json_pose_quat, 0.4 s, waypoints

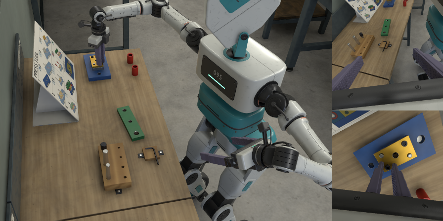R 347 -609 62, 0 0 -100, -82 -58 0, 21. L 361 278 280, 9 -82 -57, -100 -5 -7, 128. Base. Camera 1033 856 1220, -45 -59 -68, -83 56 6
{"right": {"position": [0.347, -0.609, 0.062], "rotation": [0.001, 0.888, -0.460, -0.001], "gripper": 0.021}, "left": {"position": [0.361, 0.278, 0.280], "rotation": [0.294, 0.631, -0.622, 0.359], "gripper": 0.128}, "base": [0.000, 0.000, 0.000]}

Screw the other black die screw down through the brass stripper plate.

{"right": {"position": [0.348, -0.610, 0.062], "rotation": [0.001, 0.999, -0.034, -0.001]}}
